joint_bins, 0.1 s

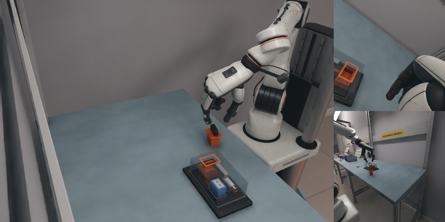R joints -33 -22 116 -55 78 33, 456 135 148, -1 -10 -100, 97 -25 1, 24, tips 21 34 176, 21 98 178, 9 62 105, -14 57 93, -30 55 84. Torso joints 346. Base. Camera 1013 763 702, -42 -73 -54, -88 48 3

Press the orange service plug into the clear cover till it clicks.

128 124 137 122 130 132 45 128 128 128 128 128 128 128 128 128 128 128 128 128 128 128 128 128 128 128
